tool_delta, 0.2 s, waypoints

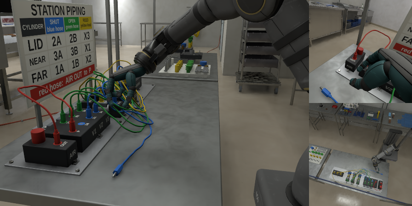R -90 215 650, -10 85 -53, -99 -5 10, 12, tips 13 22 105, 12 57 105, 6 36 62. Base. Camera 357, 0 31 95, 100 0 0

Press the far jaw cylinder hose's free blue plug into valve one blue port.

R492487524499521510499t500500500i500500500m499500500
